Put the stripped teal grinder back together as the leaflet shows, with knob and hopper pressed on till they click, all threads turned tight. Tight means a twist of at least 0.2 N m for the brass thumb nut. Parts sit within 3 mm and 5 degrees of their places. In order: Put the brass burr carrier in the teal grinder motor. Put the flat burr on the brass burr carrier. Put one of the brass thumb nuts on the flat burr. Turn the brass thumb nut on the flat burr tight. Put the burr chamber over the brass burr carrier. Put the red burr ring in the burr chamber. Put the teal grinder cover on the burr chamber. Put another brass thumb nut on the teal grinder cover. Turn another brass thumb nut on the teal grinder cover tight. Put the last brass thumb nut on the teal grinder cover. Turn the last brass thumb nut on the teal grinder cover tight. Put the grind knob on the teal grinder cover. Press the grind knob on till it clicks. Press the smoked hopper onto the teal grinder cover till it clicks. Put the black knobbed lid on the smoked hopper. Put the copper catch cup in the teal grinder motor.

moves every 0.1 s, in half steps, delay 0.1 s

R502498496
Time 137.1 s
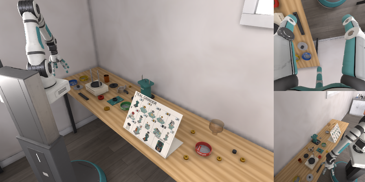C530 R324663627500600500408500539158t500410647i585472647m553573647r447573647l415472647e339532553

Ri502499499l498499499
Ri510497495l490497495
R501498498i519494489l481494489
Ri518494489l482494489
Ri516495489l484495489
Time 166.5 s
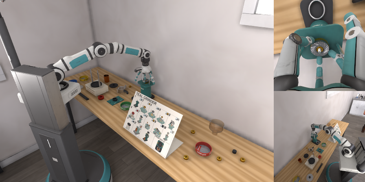C530 R512700636500600500543500590053t500465646i589471645m520529646r480528646l411472645e426609589

Rt500499500i516495490r499502500l487495492
R496494498i515495490l487495492
R496476498i511497491r499501500l489496492
R496456498t500501500i509497493m500499500r500499500l489497491
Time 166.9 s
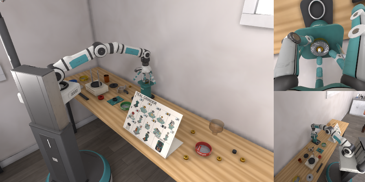C530 R512699636500600500543500590057t500464646i604466636m521530646r479529646l398467638e426609589

R490438502t500505500m497496500r503496500
R484428508t500508500m495493500r505493500
R471430518t500501500m500499500r500499500
R460444529t500505498i498501502m497496498r503496498l502500502
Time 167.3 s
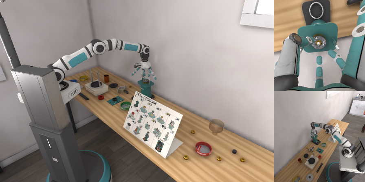C530 R511688637501600500543500590049t500468646i612463629m519526646r481526646l388464630e423602588

R443464539t500502500i501500500m499498500r501499500l500499500
R431482547t500503501m498497501r502497501
R418504551t500502501m498498501l499500499
R412524550t500501500m499499500r500499500
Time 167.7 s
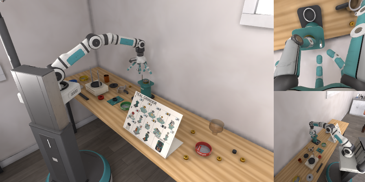C530 R498680646501600500543500590041t500472647i613464629m517523647r483524647l388463629e414590592

R414542547t500508497i498500501m496494497r504495497l503501503
R419552544t500501499i501500499m499499499r501499499l499500500
R424556549t500505498i499500500m497496498r503496498l502501502
R431554558t500508496i498501501m495494497r505493497l504501504
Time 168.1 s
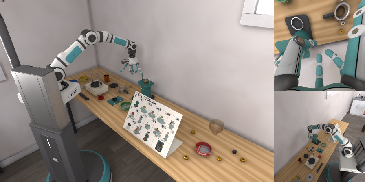C530 R482688655501600500544500590033t500476645i610464632m514520645r485520645l388464630e408587596

R445558564t500511495i495501504m494492496r506492496l507502506
R464564567501498503500i495501504r505494497l507502505
R481574566502492501500t500490505i509497492m505506504r495506504l495498495
R494584562502486501500i510497491r494508505
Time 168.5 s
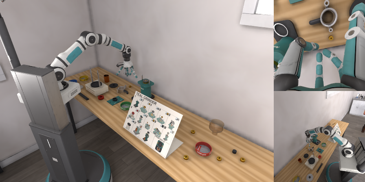C530 R470703671500600500542501591015t500486641i603466638m509513642r491513642l396466637e406598607

R502588557502482501500i508498493
R507586551501482498500
R509576541501482498500i504499496
R509564530503486499500
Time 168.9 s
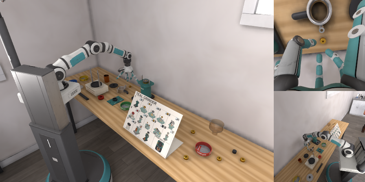C530 R470720682500600499532501595036t500474646i610464632m515520646r485521647l388463630e409615613

R506548518502490501500m500501500
R502534510
R500516504501498498500i502499497
R500504500501498498500
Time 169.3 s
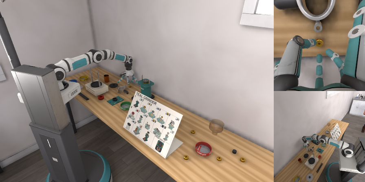C530 R472733687499600500524501597037t500473647i610464632m515521647r485521647l388463629e409633616

hold
Ri502499498
hold
hold
Ri504499496
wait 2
R502516496i502499498
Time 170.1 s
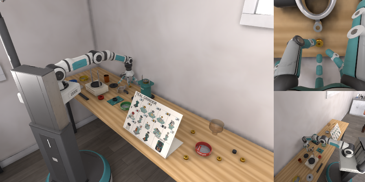C530 R472733688500600500524500597037t500473647i609465633m515521647r485521647l388463629e409633616

R502536496
R499542497
R500532500i504499496
R499518497
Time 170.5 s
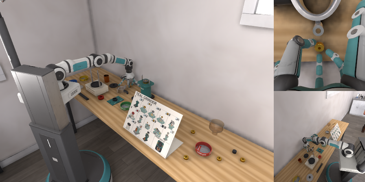C530 R472740688500600500524500597037t500473647i608464633m515522647r485521647l388463629e409640615

hold
Ri502499498
Rt500502500i504499496m499499500r501499500
Rt500505500m497496500r503496500
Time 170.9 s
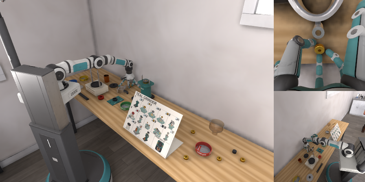C530 R472742687500600500524500597037t500473647i608465633m515522647r485521647l388463629e409643615

hold
Rt500505500m497496500r503496500
Rt500505500m497496500r503496500
Rt500501500m499499500r501499500
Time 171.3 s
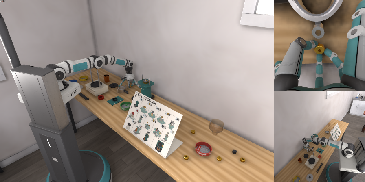C530 R472742687500600500524500597026t500479647i609465633m512518647r488517647l388463629e409643615

Rt500505497i503499497m497495497r503496497l502501502
Rt500510494i499500500m495492495r506492495l505502505
R499494497t500513493i496501503m493490494r507491494l506502505
R499480497i495501504l506502505
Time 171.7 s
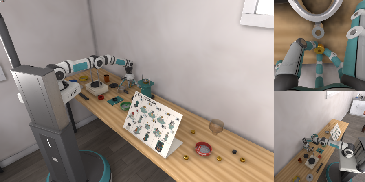C530 R472741687500600500524500597022t500481646i605466636m512516646r489515646l391465633e409643615

R498462495500502500500i497501502r506491495l506502505
R496446488500504500500i498501501l506502505
R496434479500506500500m493490494l506502504
R496418468500508500500t500513493i501500499m492490493r506490494l505502504
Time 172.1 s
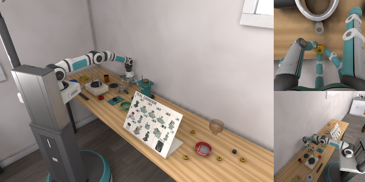C530 R472731685500600500526500596021t500481646i597469642m511516646r490515646l399467639e410628615

R496408462500510500500l504501502
R497402455500510500500l504501502
R496402451499510502500m493490494l502501501
R496404446499510502500l504502502
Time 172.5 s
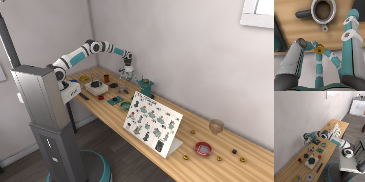C530 R472714678501600500532500595021t500481646i595469643m511516646r489515646l404468642e409610611

R498408441500510500500
R507412436500510500500l504501502
R517418433499510502500l504501502
R535426430499510502500
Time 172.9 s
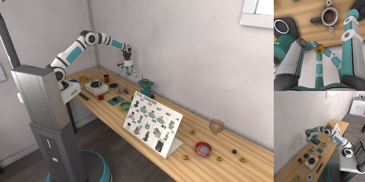C530 R473693663500600501541499591021t500481646i595469643m511516646r489515646l408470644e405587599

R550436432498510499500
R566448434498510499500
R575458438499510502500
R583470441499510502500
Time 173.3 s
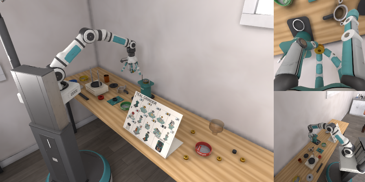C530 R487681649500600500547500588021t500481646i595469643m511516646r489515646l409471645e409584592

R586482445500510500500
R581500451501508498500
R573518459499506497500
R559536468
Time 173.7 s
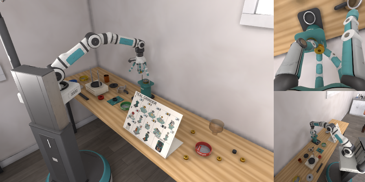C530 R505681639500600500553500585021t500481646i595469643m511516646r489515646l409471645e419594588

R546546478
R528542485
R511532494
R502516496
